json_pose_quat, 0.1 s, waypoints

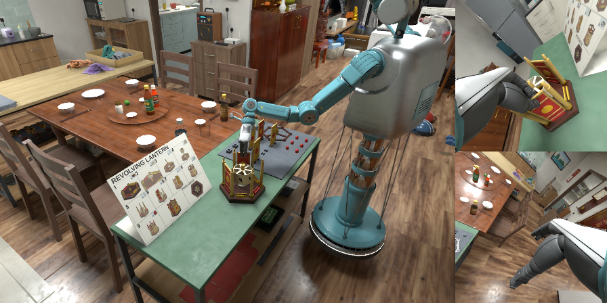R 460 -109 691, 0 0 -100, 100 0 0, 96, tips 15 -12 123, 21 106 124, 4 106 125. L 293 678 164, -4 6 -100, 72 -69 -7, 0, tips 16 -40 125, 21 -55 126, 4 -55 125. Base. Camera -550 1433 927, 65 -51 -55, -62 -79 0
{"right": {"position": [0.460, -0.109, 0.691], "rotation": [0.001, -0.707, -0.707, 0.001], "gripper": 0.096, "thumb": [0.015, -0.012, 0.123], "index": [0.021, 0.106, 0.124], "middle": [0.004, 0.106, 0.125]}, "left": {"position": [0.293, 0.678, 0.164], "rotation": [0.038, -0.919, -0.392, 0.006], "gripper": 0.000, "thumb": [0.016, -0.040, 0.125], "index": [0.021, -0.055, 0.126], "middle": [0.004, -0.055, 0.125]}, "base": [0.000, 0.000, 0.000]}

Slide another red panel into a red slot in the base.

{"right": {"position": [0.460, -0.109, 0.690], "rotation": [0.000, -0.707, -0.707, 0.001]}, "left": {"position": [0.294, 0.678, 0.160], "thumb": [0.018, -0.056, 0.119], "index": [0.020, -0.045, 0.123], "middle": [0.004, -0.051, 0.123]}, "base": [0.000, 0.001, 0.000]}
